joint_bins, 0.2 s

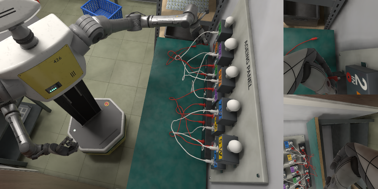R joints -41 12 4 125 97 -64 50, 265 -158 868, 14 94 31, 70 13 -70, 10, tips 17 32 122, 18 70 123, 7 47 80, -11 43 71. L joints -18 55 40 94 58 -79 133, 397 817 1002, 88 -12 -47, 37 -46 81, 0, tips 18 -38 122, 19 -61 124, 7 -48 68, -11 -47 60. Torso joints 796. Base. Camera 693 -6 1868, -34 29 -90, 69 72 -2

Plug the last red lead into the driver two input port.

128 128 128 128 128 128 128 25 128 128 128 128 128 128 128 128 128 128 128 128 134 131 125 119 132 130 124 0 128 128 128 128 128 128 128 128 128 128 128 128 128 128 128 128
